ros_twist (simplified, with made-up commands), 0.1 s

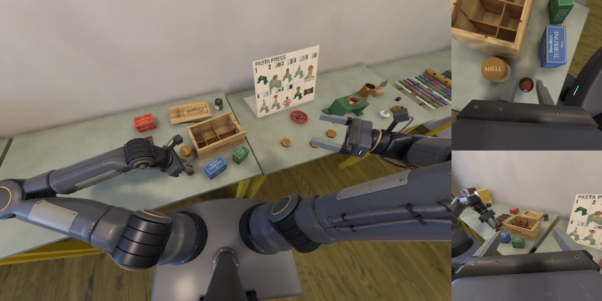R 311 -331 274, 57 79 -21, 80 -59 -6, 110. L 319 132 76, 22 -38 -90, -87 -50 0, 40. Base. Camera 38 -6 650, 50 -5 -86, -9 -100 0

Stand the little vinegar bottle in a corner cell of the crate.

right_twist: {linear: {x: 0.000, y: 0.000, z: 0.000}, angular: {x: 0.00, y: 0.00, z: 0.00}}
right_gripper: {position: 0.110}
left_twist: {linear: {x: 0.002, y: 0.000, z: -0.011}, angular: {x: 0.00, y: 0.00, z: 0.00}}
left_gripper: {position: 0.040}
cmd_vel: {linear: {x: 0.000, y: 0.000}, angular: {z: 0.00}}
